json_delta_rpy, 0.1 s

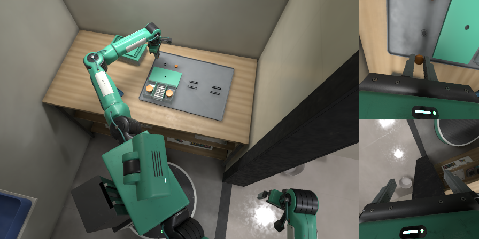R 433 -334 1092, 0 0 -100, -53 85 0, 110. L 462 713 878, 1 0 -100, -73 -68 0, 20. Base. Camera 111 -166 2014, 19 34 -92, 85 -52 -1

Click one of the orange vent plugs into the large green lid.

{"left": {"position": {"x": -13.3, "y": 17.3, "z": 10.1}, "grip": 0.00}}
